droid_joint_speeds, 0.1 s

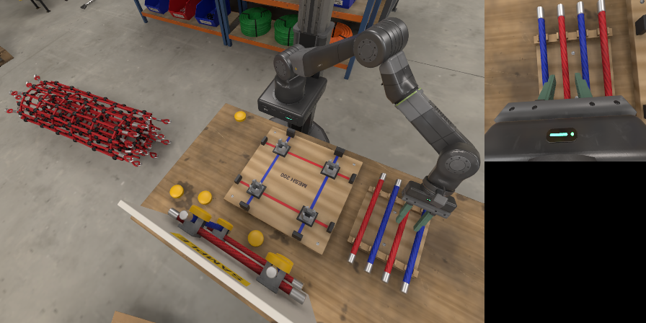R joints -67 61 48 -32 62 79, 497 614 67, 52 1 -86, 1 -100 0, 38. Torso joints 372. Base. Camera 887 381 817, -37 -37 -85, -54 83 -12

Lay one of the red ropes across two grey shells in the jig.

[0.02, 0.10, -0.02, -0.02, -0.08, 0.03, 0.66, -0.001, 0.000, 0.000, 0.00]
